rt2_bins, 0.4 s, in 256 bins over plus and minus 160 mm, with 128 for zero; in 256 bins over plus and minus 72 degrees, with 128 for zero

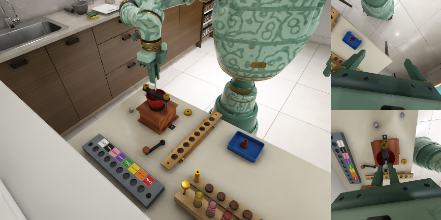R 311 -407 223, 1 -1 -100, -90 43 -1, 17. L 362 181 308, 0 1 -100, 0 100 1, 110. Base. Camera 917 -271 654, -71 -12 -70, -13 99 -4

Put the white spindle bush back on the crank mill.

0 128 128 109 128 128 128 254 128 128 128 128 128 128 0 128 128 128
